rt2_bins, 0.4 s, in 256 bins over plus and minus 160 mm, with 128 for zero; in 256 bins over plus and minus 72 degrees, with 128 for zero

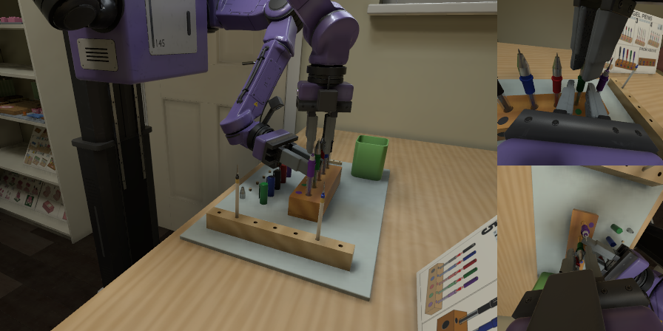R 527 -103 140, 1 0 -100, -94 -35 -1, 21. L 518 -100 95, 93 -31 -20, -31 -95 0, 24. Base. Camera 630 -701 333, -36 86 -37, 92 39 2

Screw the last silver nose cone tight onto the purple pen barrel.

0 124 127 153 127 128 191 199 108 178 135 128 128 128 191 128 128 128
